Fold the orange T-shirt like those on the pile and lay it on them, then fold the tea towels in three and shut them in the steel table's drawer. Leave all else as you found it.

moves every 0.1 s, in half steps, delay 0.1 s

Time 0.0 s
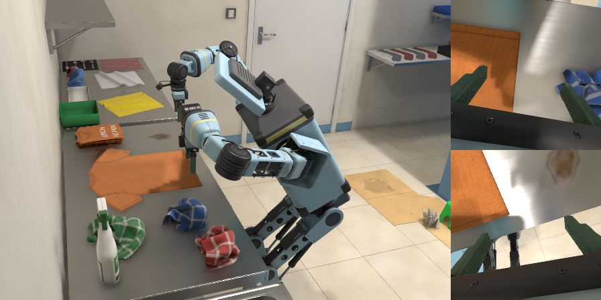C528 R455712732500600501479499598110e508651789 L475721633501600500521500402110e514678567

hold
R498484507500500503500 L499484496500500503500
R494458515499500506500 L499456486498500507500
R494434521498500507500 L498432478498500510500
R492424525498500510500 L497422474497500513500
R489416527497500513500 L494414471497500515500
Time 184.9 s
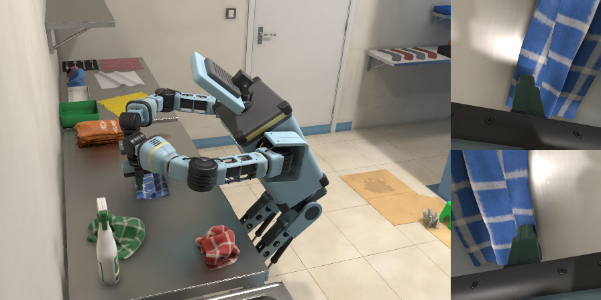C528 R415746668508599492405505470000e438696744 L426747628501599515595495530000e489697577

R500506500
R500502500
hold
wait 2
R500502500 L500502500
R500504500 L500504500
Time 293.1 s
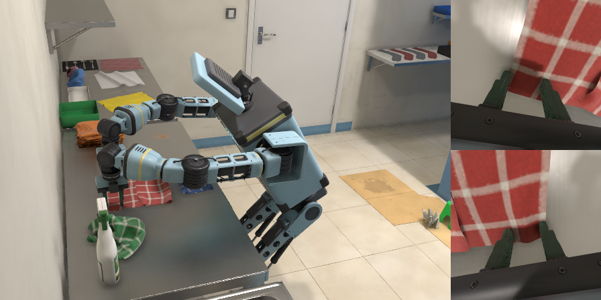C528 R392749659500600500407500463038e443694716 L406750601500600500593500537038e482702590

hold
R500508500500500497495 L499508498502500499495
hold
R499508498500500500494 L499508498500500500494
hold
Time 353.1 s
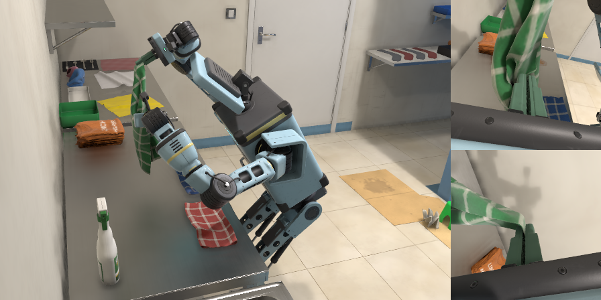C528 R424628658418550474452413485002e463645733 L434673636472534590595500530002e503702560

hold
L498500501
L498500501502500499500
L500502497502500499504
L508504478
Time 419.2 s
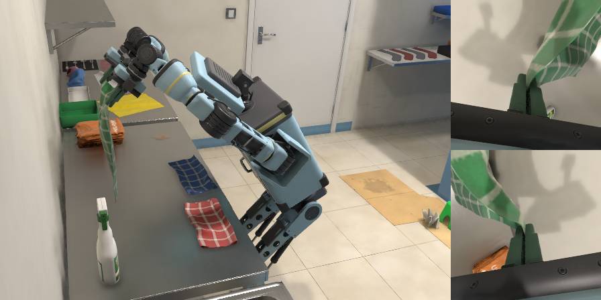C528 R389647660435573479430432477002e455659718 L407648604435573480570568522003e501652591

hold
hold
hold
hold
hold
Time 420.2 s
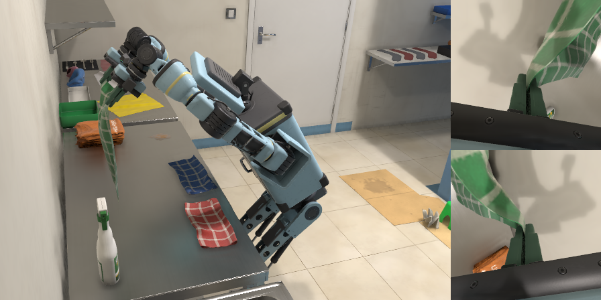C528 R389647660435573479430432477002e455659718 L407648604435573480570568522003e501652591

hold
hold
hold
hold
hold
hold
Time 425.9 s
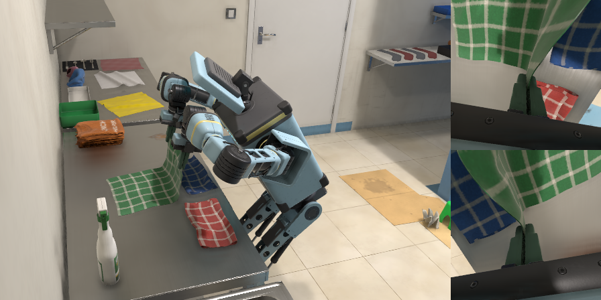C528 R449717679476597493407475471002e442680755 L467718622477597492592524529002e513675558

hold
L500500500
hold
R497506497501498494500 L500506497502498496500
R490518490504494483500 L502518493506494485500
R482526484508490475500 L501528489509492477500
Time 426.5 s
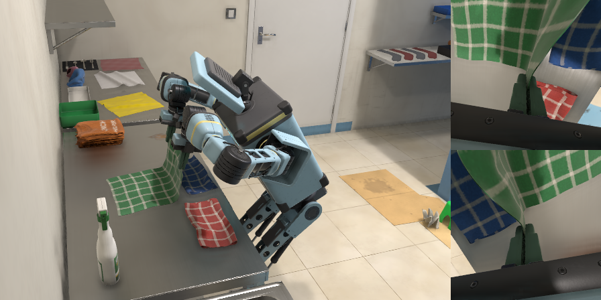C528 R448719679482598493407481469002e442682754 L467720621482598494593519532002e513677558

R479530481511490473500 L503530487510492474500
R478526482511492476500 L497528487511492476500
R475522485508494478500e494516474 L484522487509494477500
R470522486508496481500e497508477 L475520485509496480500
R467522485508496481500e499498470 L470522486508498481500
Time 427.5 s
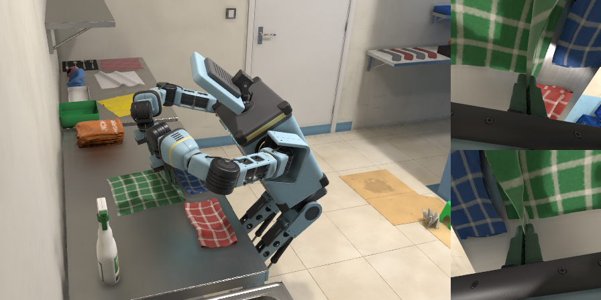C528 R432731670523597510412525461002e439688737 L457732614522597510589475539002e504688561

R478526492507500484500 L480528491507500484500e479520515
R480526491507500484500 L478526489507500484500
R480526491507500484500e503512459 L480524491507500484500
R481526492507500484500e504506455 L481526492507500484500
R484526493507500484500 L485528494507500484500
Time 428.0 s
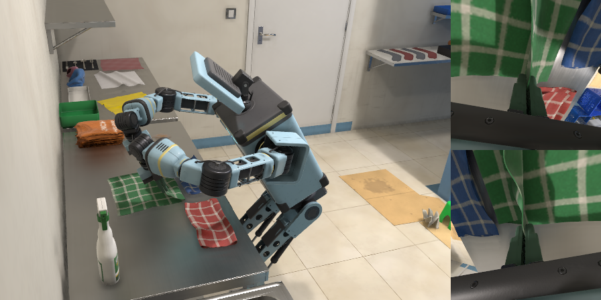C528 R427738668537592516416540463002e440690727 L451739612536592517584460537002e498693566

R486528493509500485500 L488528495507500484500e481504521
R486526493507500484500 L486526493506500485500e482498522
R489522496505500488500 L489520496505500488500e481508521
R496512498503500495500 L496512498e492510509
Le498502501
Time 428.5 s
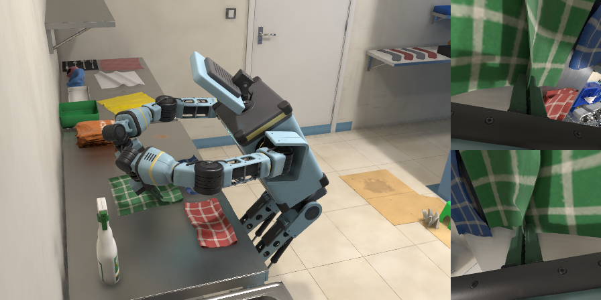C528 R423745666549585521423553465002e442696716 L448746610549585522578447534002e493696571

hold
R500502500
hold
hold
R500500500500500500518 L499500498499500498518
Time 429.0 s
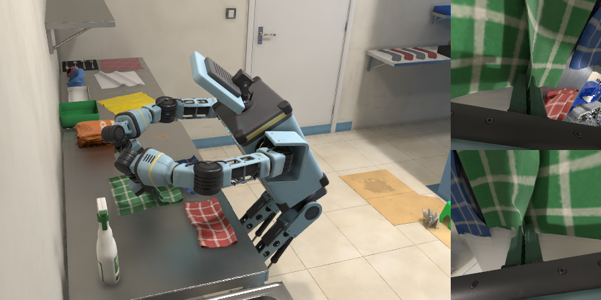C528 R423744666548585521422553466002e442696716 L448746610548585522578447534002e494696570

L497500500
Le495486507
R499500498e502492496 L498498501
Re502494496
R496498498 L496498498
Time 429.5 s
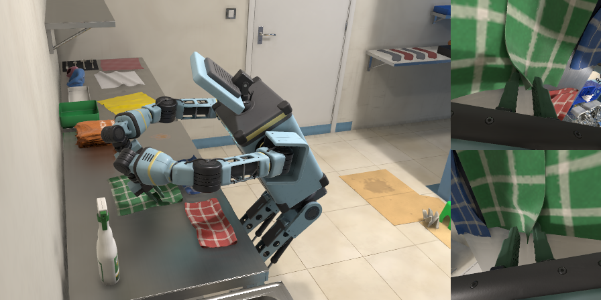C528 R423744666548585521422553466020e443696716 L448745610549585521577447534020e493694572

R484502493500500503500 L484500493498500504500
R471502487496500508500 L470502488496500508500
R465502485496500511500 L465502485495500512500
R466498484495500512500 L465500485495500512500
R472488484493500516500 L470488486493500516500
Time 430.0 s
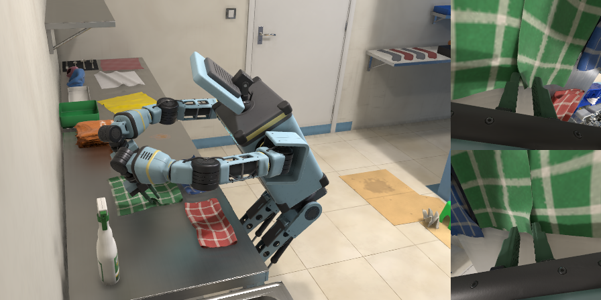C528 R416745663543589519419546464020e445696709 L441746607542589519581454536020e491693574

R476478486492500519500 L477478488492500519500
R480472488491500520500 L481472490491500520500
R481472490489500522500 L483472488489500522500
R478472489489500522500 L480470488489500522500
R480472488491500520526e500468518 L480470488491500520526
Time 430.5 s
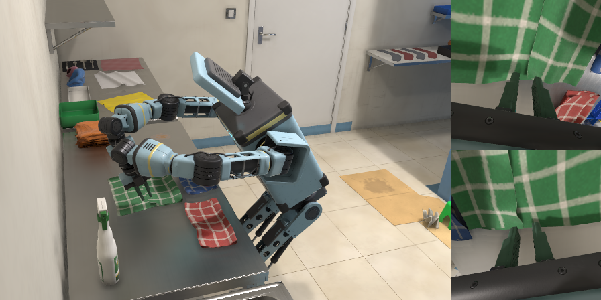C528 R411738660526596511412529461020e444689714 L435739604526596511588471539020e494687572

R481474487492500519500 L480474488492500519500e513472494
R483476486492500519500 L479478487494500518500
R483478486493500516500 L476478486493500516500
R481478487493500516500 L476478486493500516500
R482478484493500516500 L476476486491500518500
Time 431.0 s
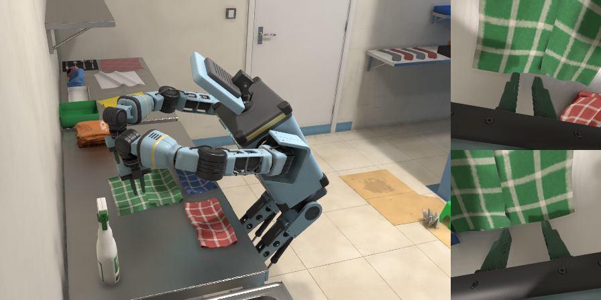C528 R406732656510599504409510460046e445683716 L429733601510599504591489540024e496681571

R484478487493500516500 L479478487493500516500
R491486492495500509500 L488486492
hold
L499500498498500501500
hold
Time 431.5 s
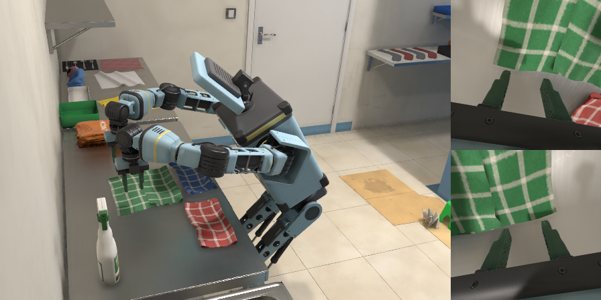C528 R403728654500600500408500460046e445681717 L426729598501600500592499540046e497679571

R500500500 L500500500500500500500
hold
R499504498 L497504500
R491518495 L491520495
R482534491500502500500 L481536490
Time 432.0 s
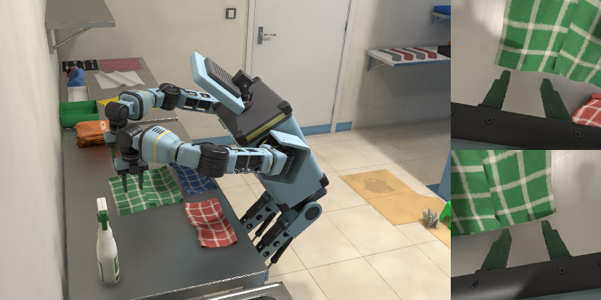C528 R402730653501600500408501460046e445682716 L424732598500600500592500540046e497680571

R478542489 L474542487500502500500
R478542489500502503500 L474542487
R481542490 L474542487500502500500
R482540491 L476542489
R486536493 L485536494
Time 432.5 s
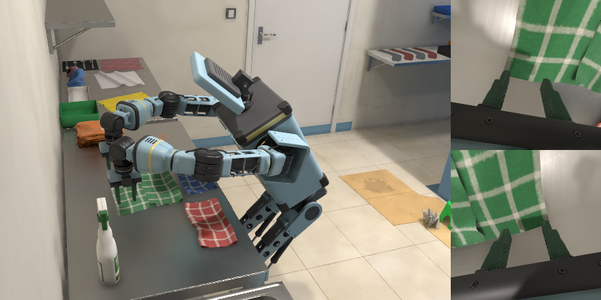C528 R396742651500600500408500461046e446690710 L418743594501600500592499539046e492687575

R495532497e499512493 L495530497
R500528500e497506500 L499530498
R500526500 L500528500
R500518500 L500518500
L500506500
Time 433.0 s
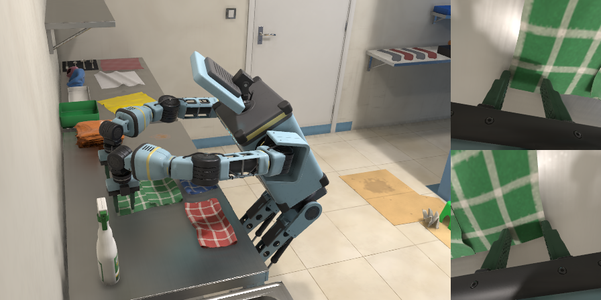C528 R396748651500600500408500461046e445693709 L417749594501600500592499539046e491691574

hold
hold
R498500501
R498504501 L500502500
R500506500 L500506500
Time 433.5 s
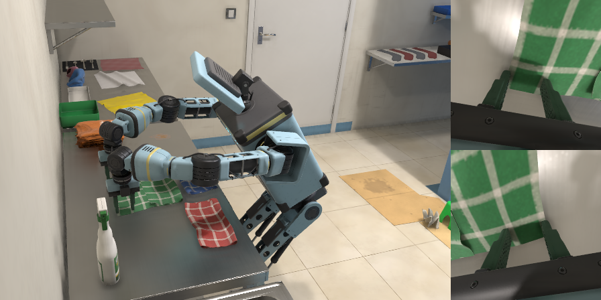C528 R396748651500600500408500461046e445693709 L417749594501600500592500539046e491690574

R500506500 L500508500
R500506500 L500508500
R500508500 L500508500
hold
hold
R500508500500502500492 L500508500500500500492
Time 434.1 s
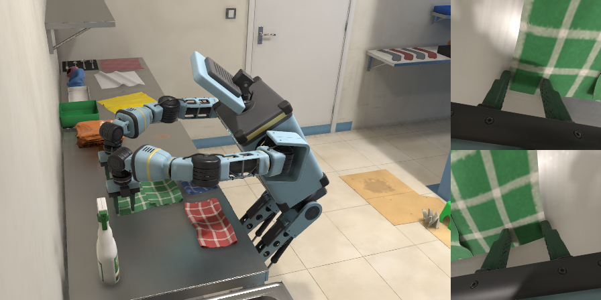C528 R396749651499600500408499461046e445693709 L417750594500600500592500539046e491691574

hold
hold
hold
R499506498502500499495 L499508498500500500495
hold
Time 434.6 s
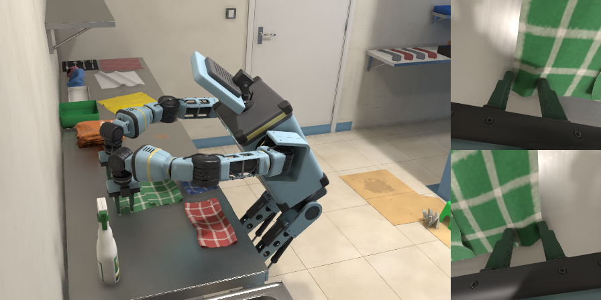C528 R396749651500600500407500462033e445693709 L418750594500600500592500539034e491691574

R500508500500500500494 L499508498500500500493
R500508500
hold
hold
R499508498499500498494 L499508498500500500495
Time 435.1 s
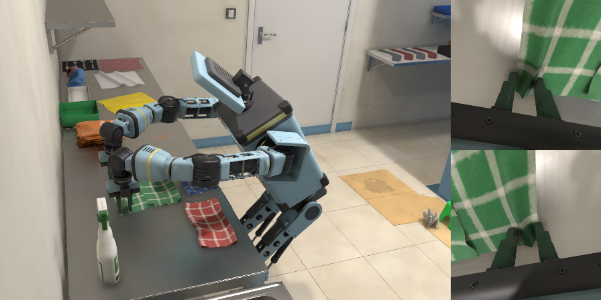C528 R396749651499600500407499462027e445693709 L418750594500600500592500539027e491691574

hold
hold
hold
R500508500502500499494 L499508498500502500494
hold
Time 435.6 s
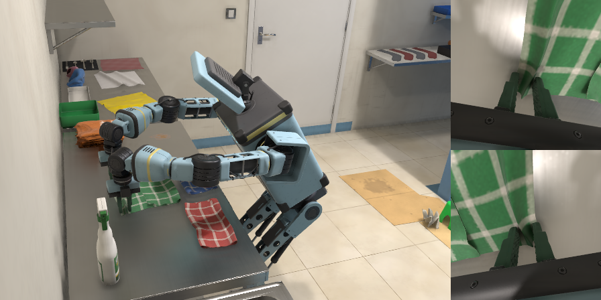C528 R396749651500600500407500462016e445694709 L418750594500600500592500539016e492691574

hold
hold
R499508498500498500495 L500508500500500500494
hold
R500508500500500500496 L499508498499500498497
hold
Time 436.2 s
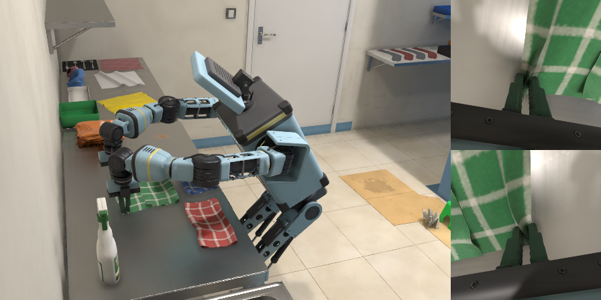C528 R396749651500600500408500461006e445693710 L418750594500600500592500538006e491691574

L499508498500500500495
hold
hold
hold
hold
hold
L499510498
hold
L499508498
hold
hold
hold
hold
hold
hold
hold
L499510498
hold
L499508498
hold
hold
hold
hold
hold
hold
L499510498
hold
L499508498
hold
hold
hold
hold
hold
hold
L499510498
hold
L499508498
hold
hold
hold
hold
hold
L499510498
hold
L499508498
hold
hold
hold
hold
hold
hold
L499510498
hold
L499508498
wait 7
R503496500500500503500 L504496502498500501500
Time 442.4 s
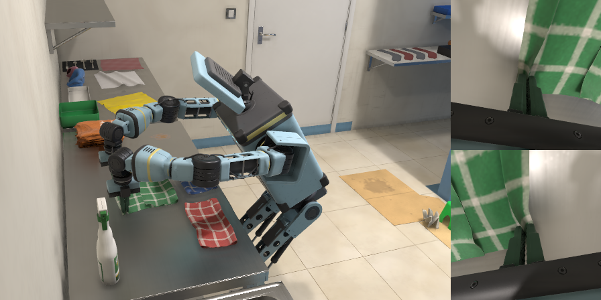C528 R396749651499600500408499462005e445693710 L418750594500600500592500538002e492691574

R507482502499500506500 L508482506497500505500
R511470504498500507495 L509470508496500508500
R514468504496500508500 L512466508496500508500
R517474504496500508500 L516472510496500508500
R519480505496500508500 L519478513496500508500
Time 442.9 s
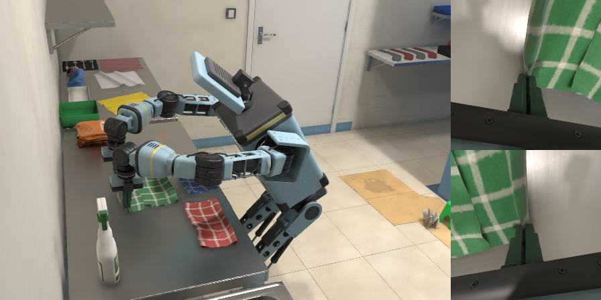C528 R399743651493600498408493462003e443688718 L420744596494600497592507538002e496686570

R519480505496500508500 L519480513496500508500
R521478506495500507500 L521480513496500508500
R521478506495500507500 L520480512496500508500
R522482508496500508500 L520480512498500510500
R523488509498500510500e501476530 L523486512498500510500
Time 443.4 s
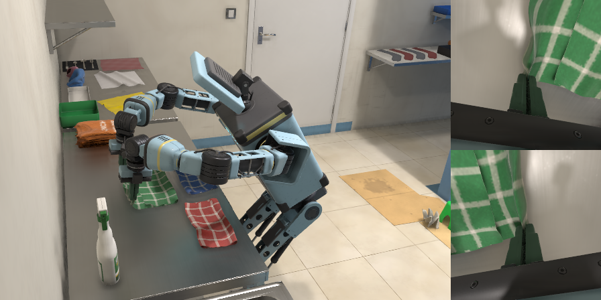C528 R405737653486599494409485462003e442682727 L425738600486599494591516538002e501682565

R524492511498500510500e503476532 L526492513496500508500
R526494513495500509500 L527496511496500508500
R526496513495500509500 L527496511495500509500
R526496513496500508500 L527496511496500511500
R527496511496500508500 L527496511496500511500
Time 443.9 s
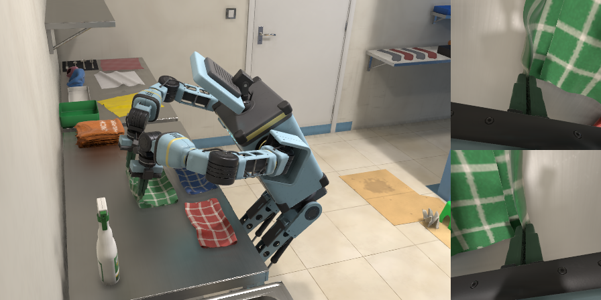C528 R412735656477597490411475463003e442677736 L432736603477597490589525537002e507680561

R524502511496500511500 L526502510496500508500
R524508511496500511500 L526508510496500508500
R524510514496500508500 L525512508496500511500e517496489
R523510512496498508500 L526512507496500511500e517496489
R524510511496498511500 L526510507496500508500e514496491
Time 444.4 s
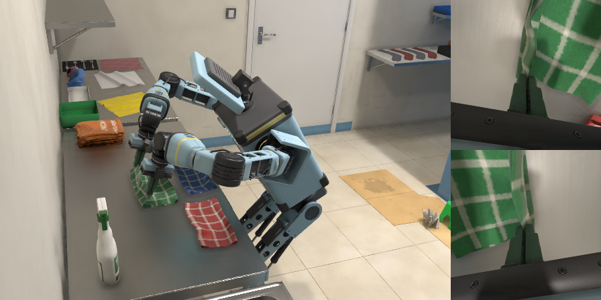C528 R419737660467594486414465464003e443676742 L440738606466593486586536536002e511679558

R526512513496500511500 L526512507496500508500
R523518512496500508500 L525518508495500509500
R521524513496500508500e502498512 L525524508495500509500
R523528512496500508500 L524528507496500508500
R522526511496500508500 L522528505498500507500
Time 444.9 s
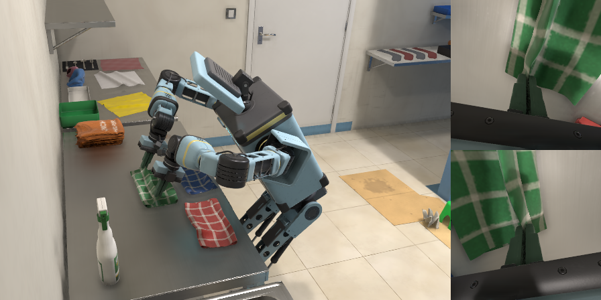C528 R425741663460590483417456465003e443675746 L447742608460590483583544535002e514681555

R515524509 L518524503499500506500
R509520505 L513520503
R504510502 L506510501
R501504502
hold
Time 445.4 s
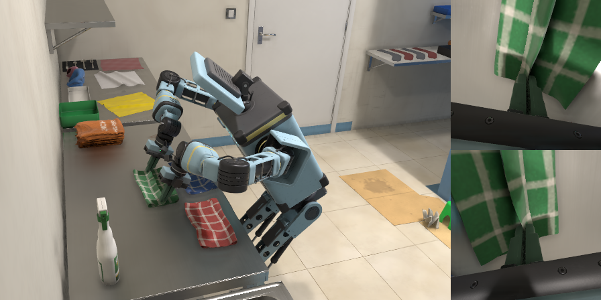C528 R428746664457589482418454466003e442677746 L450747608457589482582547534002e514683554

hold
hold
R500498500500500500516 L500498500499500498516
R500496500
R501494502502500499500 L500496500500500497500
R501496502500500497500 L500494500
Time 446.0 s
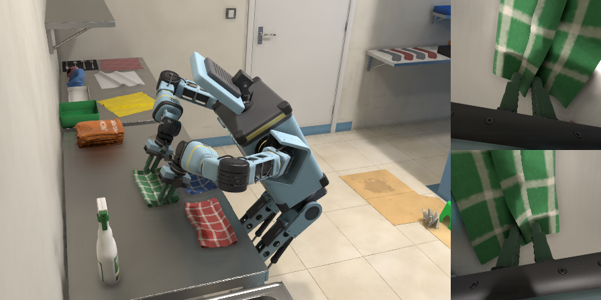C528 R428745664458589483418455466019e443676747 L450747608458589482582545534018e514683555

R502496499 L500494500500500497500
R500494500502500496500 L501494502502500496500
R504480502505500491500 L503482503504500489500
R508468501507500484500 L507468505507500484500
R511462501509500480500 L509462505509500480500
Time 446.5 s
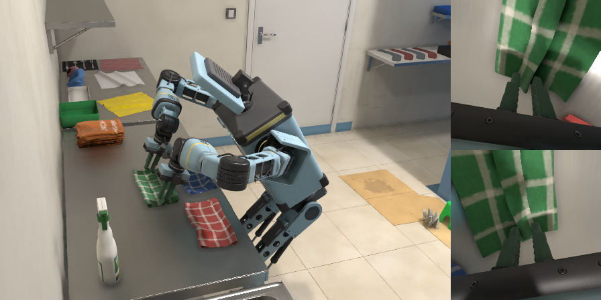C528 R429741664465592485415462464019e443675747 L451742609465593485586538536018e514681555

R508464501511502478481 L508464504508500478482
R496478495509502480500 L494478502509500480500e492488509
R484494490508500481500 L480492501508500481500e483492514
R477504488506500482500 L475502497506502482500
R476504489506502482500 L475504497507502484500
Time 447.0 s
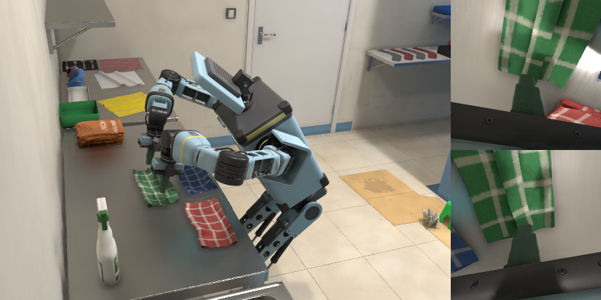C528 R427736663484599494409483463000e443675742 L448737609485599493591517537000e511678558

R477502488507502484500 L475502497507500484500
R478500489507502484500 L475500497507500484500
R477500488507500484500e499510464 L473500496506502482500
R478502489506500485500e499510464 L475500497506502485500
R486500493e499508480 L486502499504500492500
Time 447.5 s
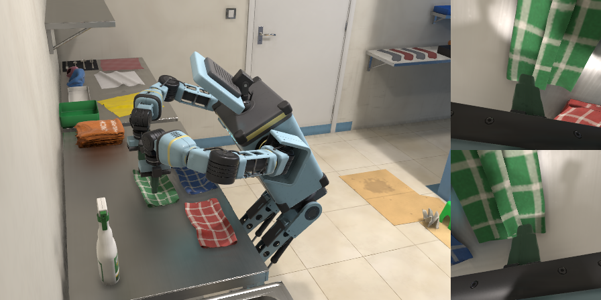C528 R421737660499600500407498463000e442679734 L442737608499600499593501537000e504680563

R496500498500500497500e501500494
L500498500500500500500
L500498500
L500502500
R497510497500502500500 L497512500500502500500
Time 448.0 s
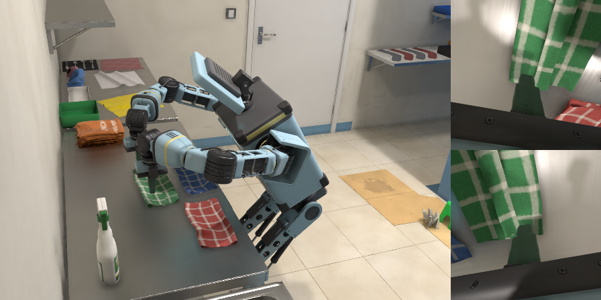C528 R421737660500600500407500463000e442679733 L441738608500600500593500537000e503681564

R496520495501504502500 L496520501
R498526494 L496524501500502500500
R498524494500502500500 L496524501500502500500
R497524497 L496526501
R499524498 L497526500
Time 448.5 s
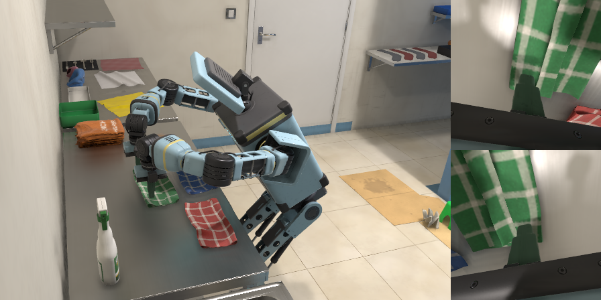C528 R420743658499600500406500465000e441682731 L440744609500600500594500535000e502684564

R500526500 L500526500
R500524500 L501522502
R500514500 L500514500
hold
hold
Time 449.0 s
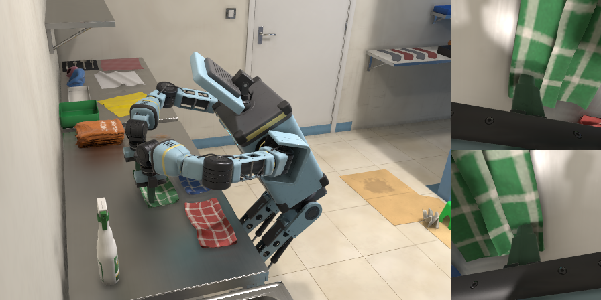C528 R420747658499600500406500465000e441685731 L440749609500600500594500535000e502686564

hold
R500502500
L500502500
R500504500 L500504500
R500504500
R500504500 L500504500
R500504500 L500504500
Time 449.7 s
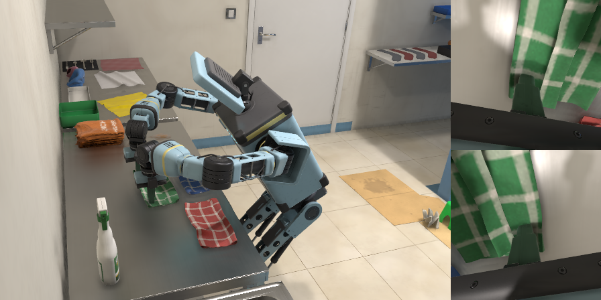C528 R420748658499600500406499465000e441685731 L440749609500600499594500535000e502687564

R503504500500500500510 L503504500500500500510
R507504502 L507504502
R508502504500500500513 L508504504502500499516
R508502504 L508504504
R508502504502500499510 L510504502500500500510
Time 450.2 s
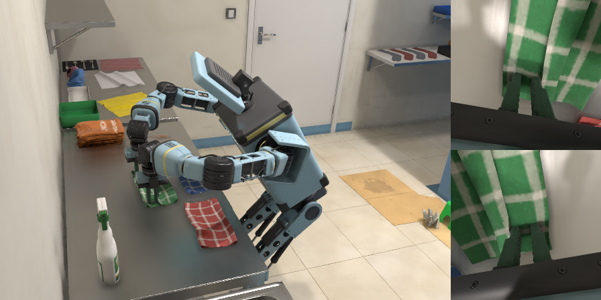C528 R421748659499600500406499465018e441685732 L441749609500600500594500535017e502687563

R511502504 L511502504
R511502504500500500509 L510504502500500500509
R508502504 L510504502
R508502504500500500509 L510502502502500499510
R509502505 L511502504
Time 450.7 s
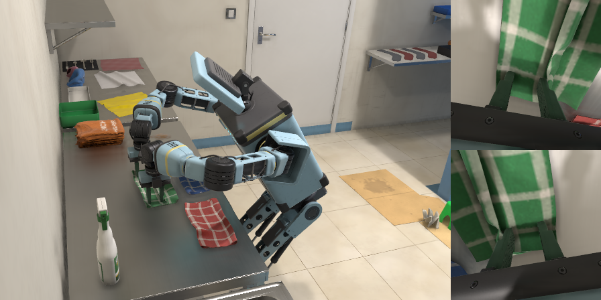C528 R424748660499600500406499465043e441684734 L444749610500600500594500535042e503686562

R509502505499500498509 L509504505500500500509
R510502502 L509504505
R510502502502500499510 L510502502500500500509
R509502505 L510502502
R509502505500500500509 L510504502502500499510
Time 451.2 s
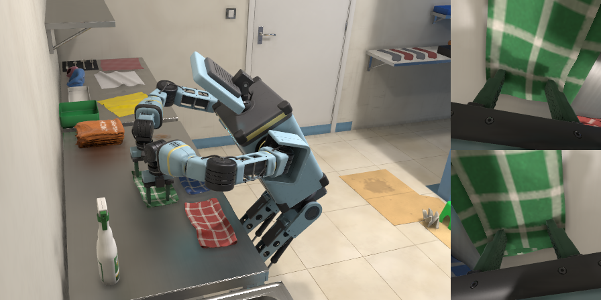C528 R427748661500600500406500465063e440684735 L447749611500600500594500535062e504686561

R508502504 L510502502
R507502502 L507502502
R504498502 L504498502
R501496502
L500498500
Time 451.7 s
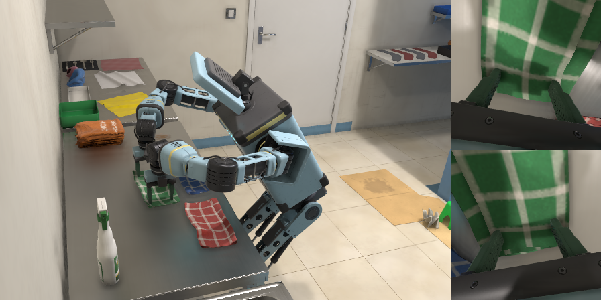C528 R428748662499600500406500465072e440684736 L449749612500600500594500535072e505686560

hold
hold
hold
R500480500 L500480500498504501500
R500458500500502500500 L500458500498506501500
R500448500 L501450502500506500500
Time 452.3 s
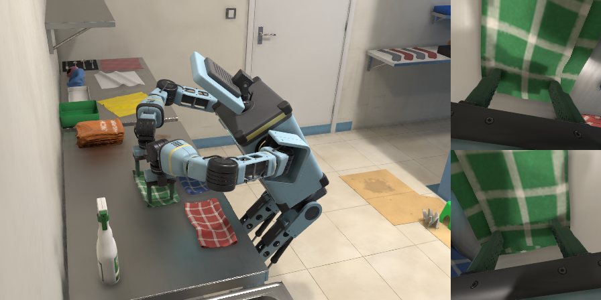C528 R428745662500600500406500465072e441682736 L448746612500600500594500533072e506684561

R500454500500502500488 L503454500500508500488
R502464506496500508500 L505462496499516498500
R505474512493496516500e507474531 L506470492499526498500
R505476516491494520500e509470536 L508474491500530500500
R505478516491494520500 L510476490500530500500
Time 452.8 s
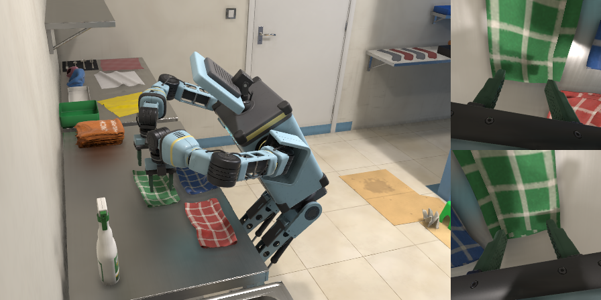C528 R429734663491600496407491465060e443675742 L450735611500600499598500518060e508681560

R505478516491494520500 L510476490500528500500
R505478516491496520500 L508476491500528500500
R505478516491496520500 L508476491500530500500e512488495
R505478516491494520500 L508476491500530500500
R507476515489494522500 L510476490500530500500
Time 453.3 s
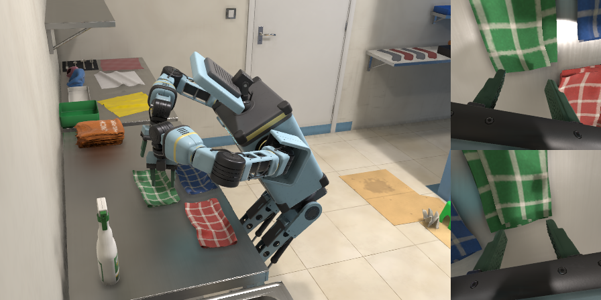C528 R431728668472595487413469462060e445671752 L452728608499600500600501490060e511679558

R506476513491496520500 L510478490499528498500
R505476516491496520500 L510476490499528498500
R505476516491494520500 L508476491500530500500
R507476515491494520500 L509474492500530500500
R506478513492496519500e513486528 L509478492500528500500
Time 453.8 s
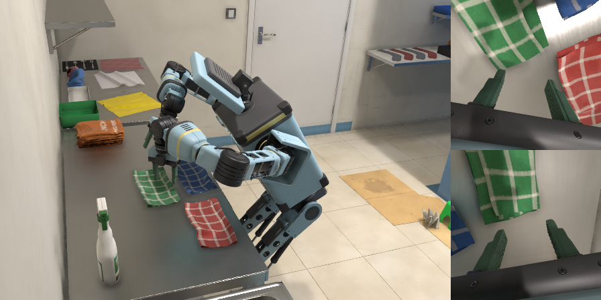C528 R433722672455586477423449462060e448668761 L454722606499600500593500463060e513678557

R505486509495498512500 L505486493500516500500
hold
hold
hold
B499500500
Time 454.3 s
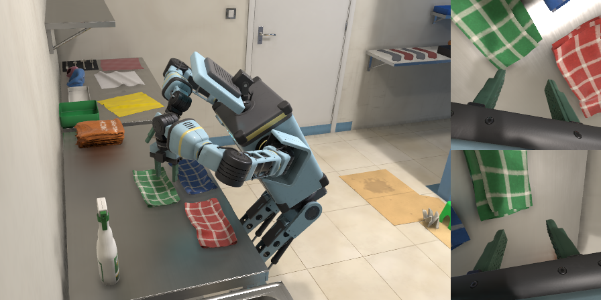C528 R433719674449582473427443462060e449667763 L455719605499600500589500454060e514678556

B493500500
R500500500 B481501501
B468501501
B456501501
B446501501
